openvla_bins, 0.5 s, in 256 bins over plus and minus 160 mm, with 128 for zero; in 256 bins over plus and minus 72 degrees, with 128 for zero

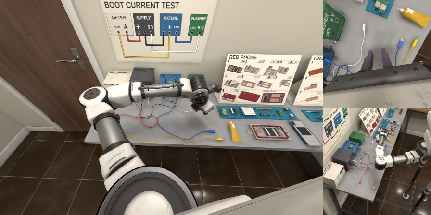R 215 15 639, 36 40 84, 55 64 -54, 24. Camera 594, 0 -66 -76

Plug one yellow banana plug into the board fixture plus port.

169 172 102 129 151 155 55
